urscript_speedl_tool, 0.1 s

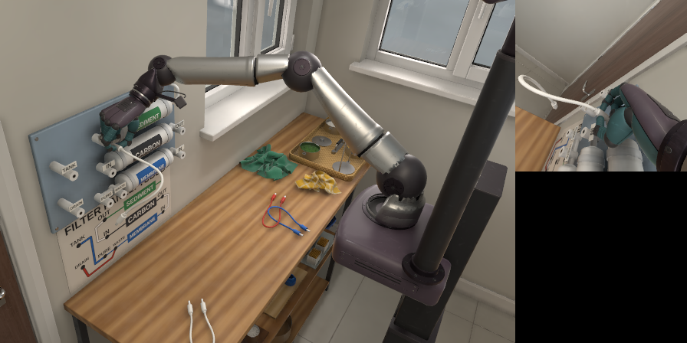R -303 611 935, -26 96 -14, -54 -26 -80, 3, tips 17 33 107, 19 57 108, 6 45 63, -10 43 55, -22 42 50. Camera 1108, 5 57 82, 100 -9 0

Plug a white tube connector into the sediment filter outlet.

speedl(in_tool([0.000, 0.000, 0.000, 0.00, 0.00, 0.00]), a=5)
rq_move(255)
set_thumb([0.005, 0.016, -0.016])
set_index([0.007, -0.015, -0.020])
set_middle([0.000, 0.000, 0.000])
set_ring([0.000, 0.000, 0.000])
set_little([0.000, 0.000, 0.000])
